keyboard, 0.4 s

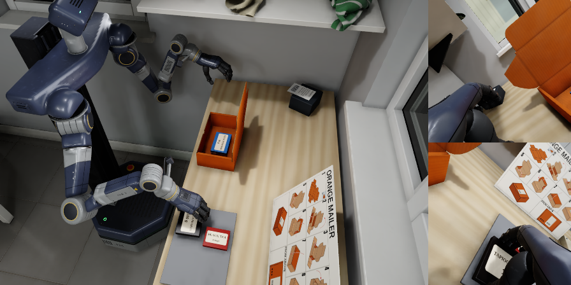R -93 1030 551, 0 100 0, 99 0 -17, 81, tips 16 0 126, 21 96 126, 4 97 125, -13 97 122, -28 94 107. L 14 896 1122, 40 91 -13, -86 42 28, 72, tips 15 -3 124, 21 -91 125, 4 -91 126, -13 -91 121, -27 -89 109. Base. Camera 1872, -1 76 65, 100 1 0

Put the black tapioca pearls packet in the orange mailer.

R> r64 w2 x15
